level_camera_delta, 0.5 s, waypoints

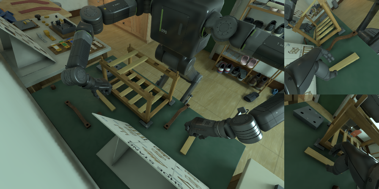R -173 589 505, 0 100 0, 73 0 69, 37, tips 15 21 124, 24 72 126, 6 72 125, -10 41 66, -22 39 59. L 278 584 294, 0 100 0, 78 0 -62, 36, tips 15 -21 124, 24 -72 126, 6 -72 125, -10 -40 66, -21 -39 60. Base. Camera 635, 5 75 66, 100 -7 0

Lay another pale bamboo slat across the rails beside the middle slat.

R501528501500500500493t500504500i500495500m501496500r500500499l500500500 L500500500500500500501t500500500i500500500m500500500r500500499l500500499 B500500500
